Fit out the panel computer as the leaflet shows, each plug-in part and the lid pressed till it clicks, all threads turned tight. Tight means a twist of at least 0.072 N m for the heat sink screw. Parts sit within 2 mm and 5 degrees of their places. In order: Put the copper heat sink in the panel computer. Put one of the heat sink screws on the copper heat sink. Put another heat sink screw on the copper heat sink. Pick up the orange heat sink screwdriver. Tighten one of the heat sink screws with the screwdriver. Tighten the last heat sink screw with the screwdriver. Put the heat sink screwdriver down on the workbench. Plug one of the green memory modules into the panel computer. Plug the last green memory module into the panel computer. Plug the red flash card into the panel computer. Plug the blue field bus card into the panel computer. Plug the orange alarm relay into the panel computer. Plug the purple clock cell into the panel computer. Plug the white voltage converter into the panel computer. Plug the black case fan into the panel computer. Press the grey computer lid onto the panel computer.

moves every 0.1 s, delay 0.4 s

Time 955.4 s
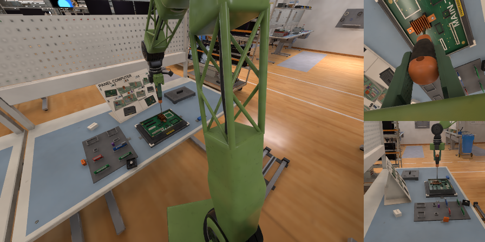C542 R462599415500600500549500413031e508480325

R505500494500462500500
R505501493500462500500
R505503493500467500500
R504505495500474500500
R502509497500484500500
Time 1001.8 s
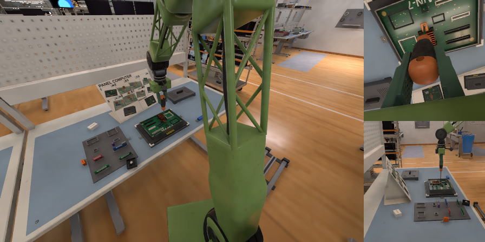C542 R467608409499600500418500443031e510479324

R500506500500523499500
R500506500500530500500
R500506500500526500500
R500506500500518499500
R500506500500514499500
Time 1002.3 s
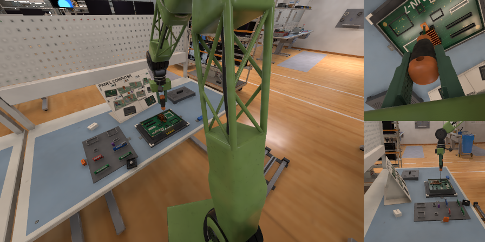C542 R466608410500600500407500464031e509479325

R500506500500513500500
R501506501499513500500
R500506501499515500500
R500506500500523499500
R500506500500531499500
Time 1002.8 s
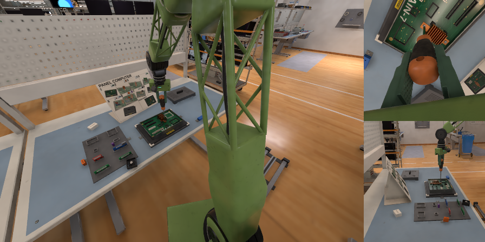C542 R466608409500600501400500503031e509479324

R500506500500536500500
R500506500499537500500
R500506500500537499500
R500506501499538499500
R500506500499538500500
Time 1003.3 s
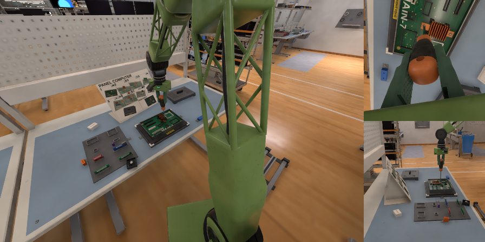C542 R466608410500600501408500539031e509479325

R500506500500536500500
R500506500500527500500
R500506500499518500500
R500506500499514500500
R500506500499514499500
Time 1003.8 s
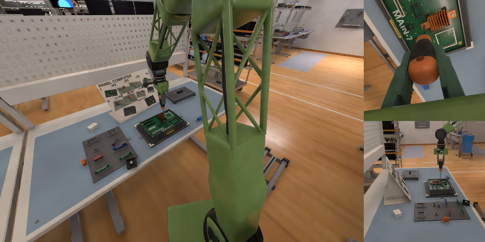C542 R466608410500600500453500588031e509479325

R500506500499514500500
R500506500499513500500
R500506500500513500500
R500500500500499500500
hold
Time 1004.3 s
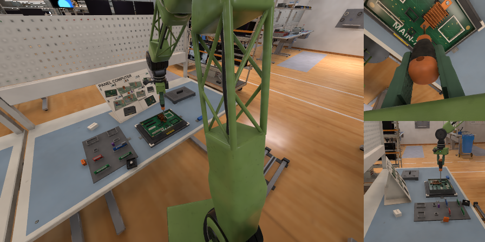C542 R466608410500600500486500599031e509479325

hold
R499500501500500500500
hold
R500498500
R500486500
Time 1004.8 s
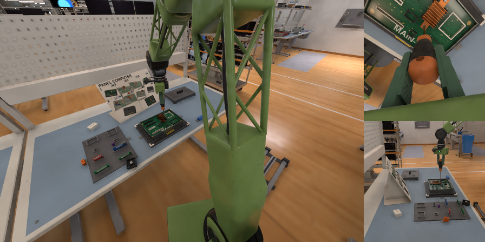C542 R466608410500600500493500600031e509479324

R502473502500499501500
R510470511500495501500
R519476522500489501500
R527489531500481502500
R531501536500474502500
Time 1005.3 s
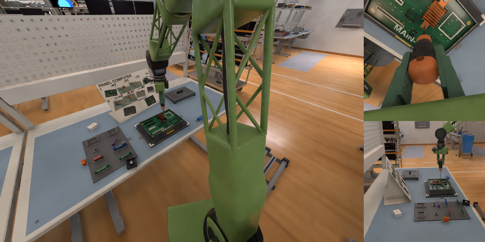C542 R466606410500600500493500600031e510479323

R531508536501470503500
R528509534502468503500
R526508530503468504500
R524510530503468504500
R524509528503469503500
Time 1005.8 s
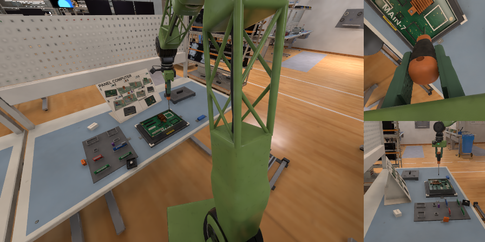C542 R477596422496600499466499594031e515479327

R523508527504468503500
R523508527505467503500
R523508527506467504500
R522508528506468504500
R523508528507468503500
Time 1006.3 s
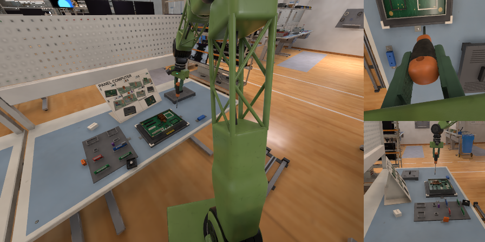C542 R491601439490599499420492559031e521484340

R523508528508467503500
R523508528509467502500
R523509528509468502500
R524508529510468502500
R526509531510468502500
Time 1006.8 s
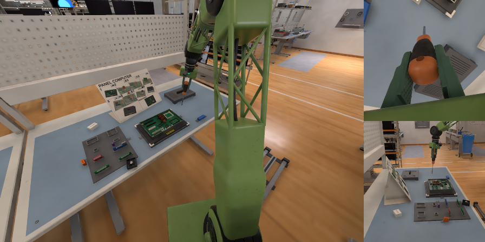C542 R503606453483598501402483501031e528489351

R527509533511467501500
R529511535511468501500
R531513536512470501500
R532517538512472500500
R525521530509479500500
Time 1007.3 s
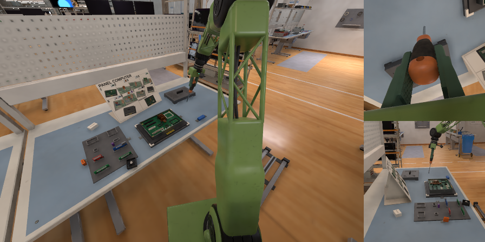C542 R517610469476597506420484442031e535496363

R514523517505489500508
R505518506
hold
R509506496499500496500
R524513490497500492500
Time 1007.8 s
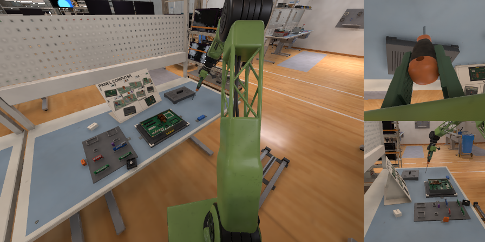C542 R532618487471595510461498408031e545507377

R538523485494500485500
R546533482491500478500
R543540483492500480500
R537545486496500488500
R529546489498500495500
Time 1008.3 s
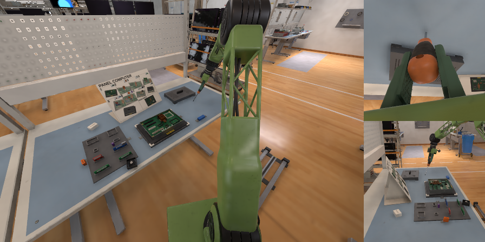C542 R538625487476596510464500407031e547509380

R520546492
R512538495
R507528497
R504516499
R501507499
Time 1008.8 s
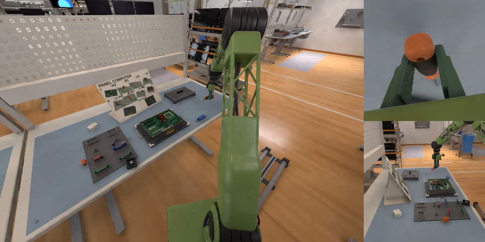C542 R559646479499600500464500407032e550515386

hold
R500501500
R500501500500500500510
hold
hold
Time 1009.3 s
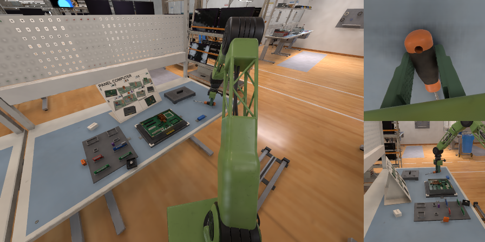C542 R562659478500600500464500407032e553520391

hold
hold
hold
R500487500
R500473500
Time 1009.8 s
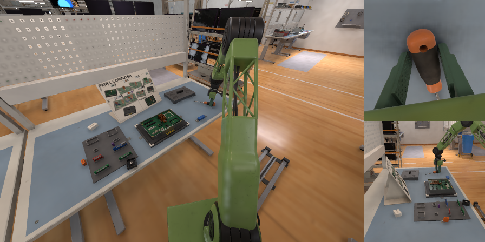C542 R562659478500600500464500407042e553520391

R500458500
R500453500
R500456500
R500467500
R500483500
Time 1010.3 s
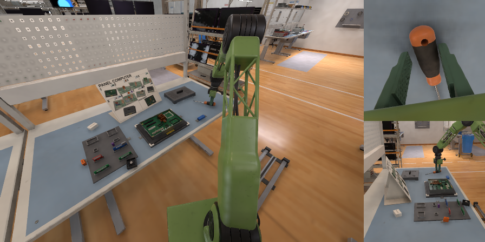C542 R562653478500600500464500407042e552517388

R500494500
hold
hold
hold
B498504500
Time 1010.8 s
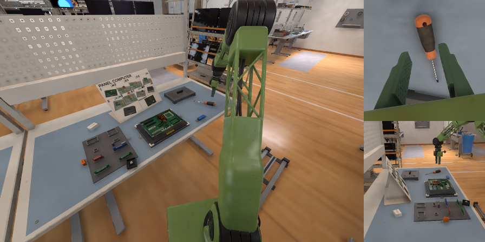C542 R562634478500600500464500407042e551510380

B494510500
B489518500
B485526500
B480534500
B476540500
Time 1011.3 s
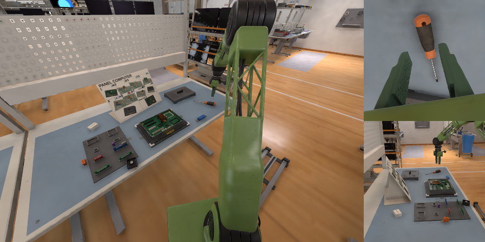C542 R562634478500600500464500407042e552510380

R500499499 B474545500
B471549500
B468553500
B467557500
B466560500
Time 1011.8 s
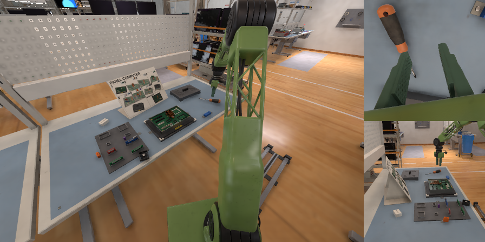C542 R562634478500600500464500407042e553510382

B464561500
B463561500
B464560500
B466559500
B468556500
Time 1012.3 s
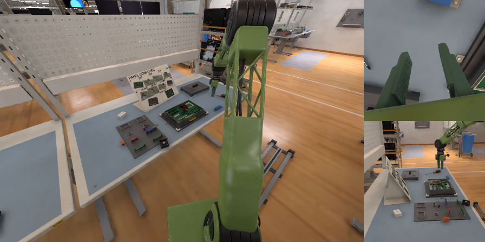C542 R562634478500600500464500407042e554510383

B469553500
B471548500
B474543500
B478538500
B482532500
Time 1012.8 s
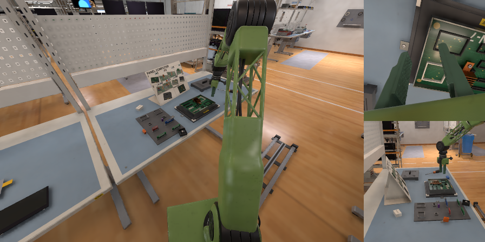C542 R562634478500600500464500407042e554510382

B486524500
B490516500
B494509500
hold
hold
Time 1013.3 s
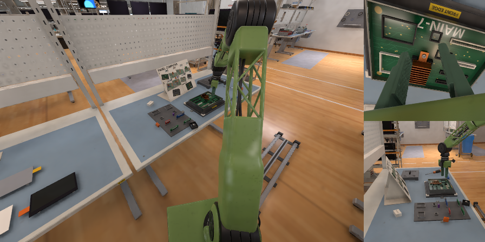C542 R562634478500600500464500407042e553510381

hold
hold
hold
hold
R494493494500498500476
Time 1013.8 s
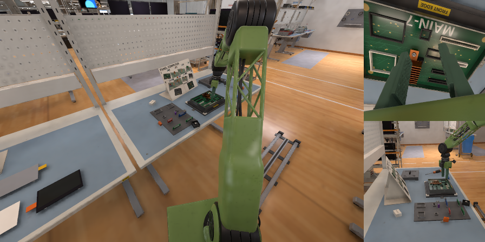C542 R562634478500600500464500407042e551510380

R487488485500496500500
R474492471500489500500
R463503460500482500500
R456509452500475500500
R456510449500470500500
R455511449499468500500
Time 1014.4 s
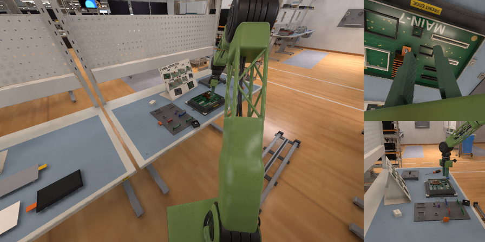C542 R558631473500600500468500405020e550507377

R454511449499467500500
R454511450500467500500
R455512450500469500500
R459512453499475500500
R464512460499481501500
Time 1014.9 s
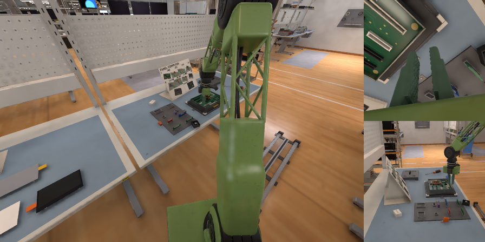C542 R535636447500600500519500402018e538496363

R475513473499488501500
R487514485499494500500
R495511495
hold
hold
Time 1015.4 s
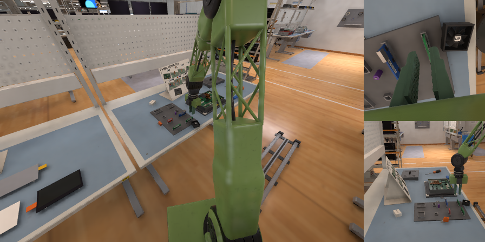C542 R513643423500600501562500421018e526490352

hold
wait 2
R499511500
R498521499
R498524500
R499518499
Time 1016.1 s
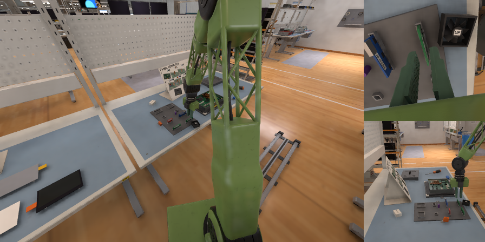C542 R511646421500600500564500423018e523490353

R500510500
hold
hold
R500500500500500501482
hold
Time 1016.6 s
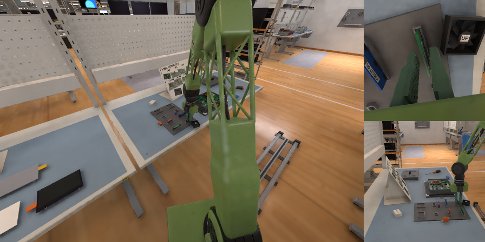C542 R510655421500600500564499423018e521494359

hold
hold
R500500500
hold
hold
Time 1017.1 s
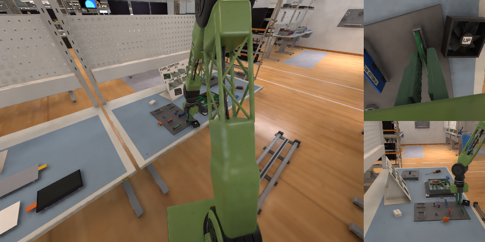C542 R510655421499600500564500423004e522495360

hold
R500486500
R501472503
R506465520
R512470540
R518480556
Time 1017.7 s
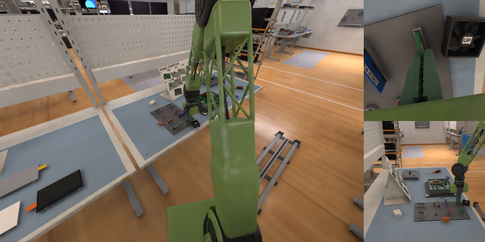C542 R510656421499600500564500423002e522495360

R520488563
R520495567
R520495566
R521495567
R520497566
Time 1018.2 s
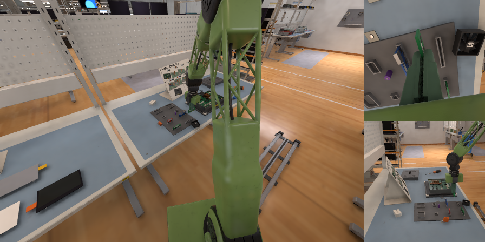C542 R515640436499600500564500423002e526493358

R519501561
R516506553
R510514534
R504519515
R501513503
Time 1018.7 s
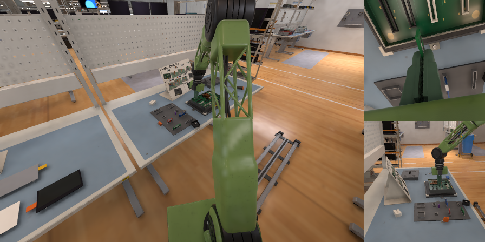C542 R526637471499600499564500423002e532507378

hold
hold
hold
R500502500
R500504499500500499500
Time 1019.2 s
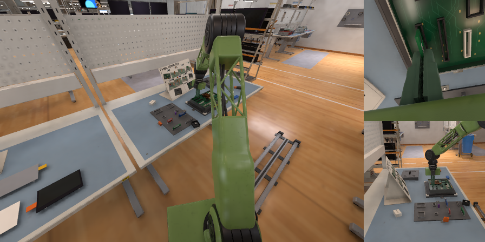C542 R531644487499600500564500423002e535518389

R500507500
R499508500
R500509500
R500509500
R500511500
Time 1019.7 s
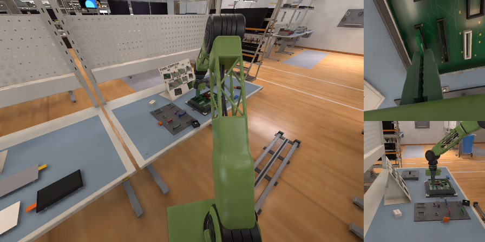C542 R531644486500600500564500423002e534518390

R500512499
hold
hold
R500504499
R500501499500500500510
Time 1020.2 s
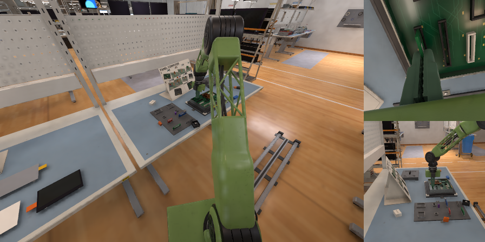C542 R531647487500600500564500423002e534519391

R500500499500500500507
hold
hold
hold
hold
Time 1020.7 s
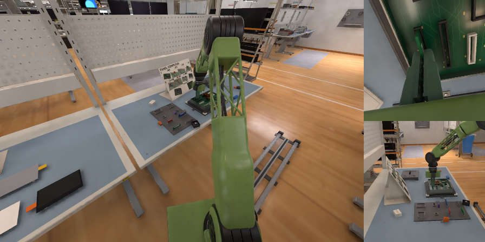C542 R531648486500600500564500423007e534519391

R500488500
R498476495500500500505
R489475478
R480484460
R474493448
R472498444
R470502442
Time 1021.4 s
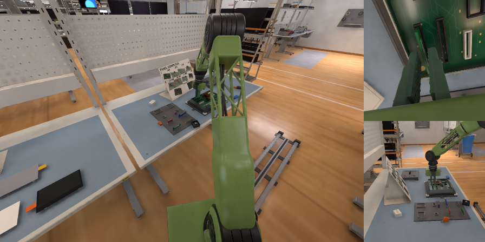C542 R531643485500600500564500423013e534517388

R470503441
R471503442
R471503442
R471503442
R471503442
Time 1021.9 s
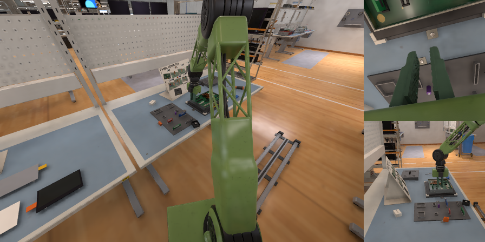C542 R517639459500600501564501423018e527502370

R471503442
R471503443
R474504448
R478506457
R485510471
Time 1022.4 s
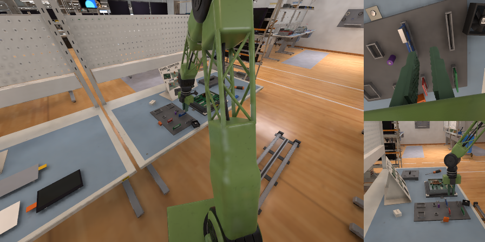C542 R501641428500600501564501423018e518491353

R492512485
R497509495
hold
hold
hold
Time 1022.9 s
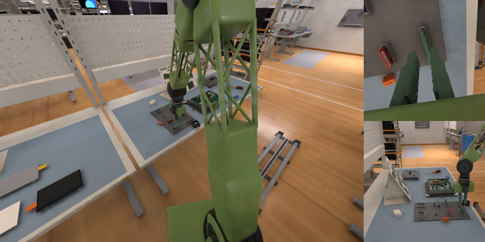C542 R489644403500600501564500423018e511486341

hold
R499511500
R498522500
R498524501
R499517500
R500510500
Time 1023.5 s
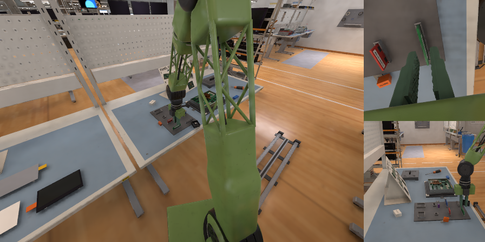C542 R488646402500600500564500423018e510486342

hold
hold
R500499499500500500482
hold
R500500500
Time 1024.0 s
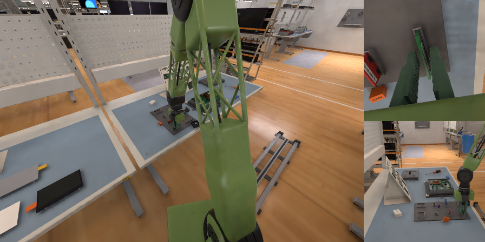C542 R487656402500600500564500423018e507491349

hold
hold
hold
hold
hold
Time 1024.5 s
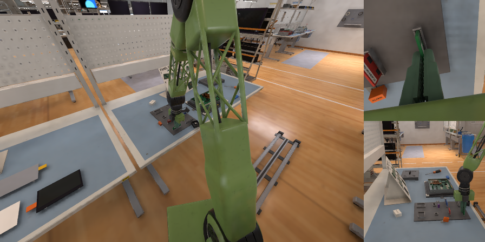C542 R487656402500600500564500423003e507491349

R500487500
R502474504
R512469519
R523475538
R531482549
R533488554
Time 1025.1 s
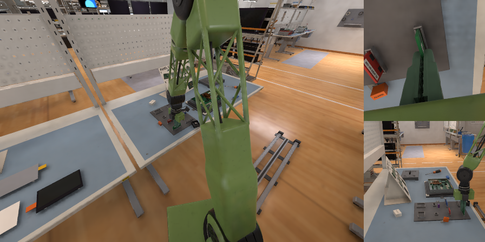C542 R487652402500600500564500423002e508490348

R534492557
R535492557
R535492557
R535493556
R535493556
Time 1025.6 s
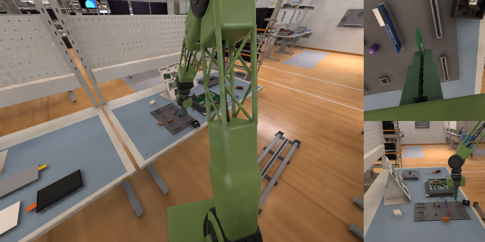C542 R501641424500600499564500423002e518489350

R535493557
R534494557
R533497555
R529505548
R523515538
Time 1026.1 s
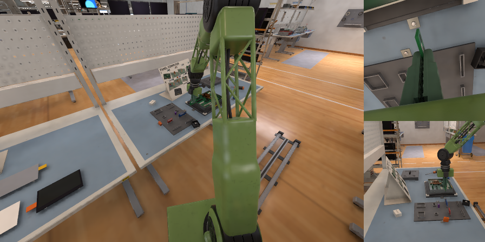C542 R520636455500600500564500423002e528498365

R513520522
R504520507
R500513500
hold
R500499500500501500500
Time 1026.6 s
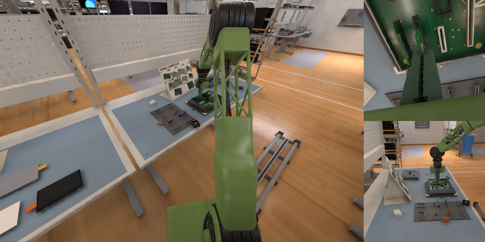C542 R536639480500600499564500423002e537511382

hold
hold
R499503500
R499505500
R499507500
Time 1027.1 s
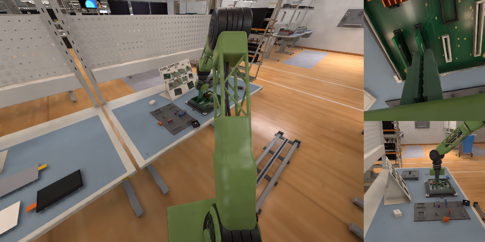C542 R536643480500600500563500423002e537514385

R500507500
R500509500
R500510500
R500511500
R500512500
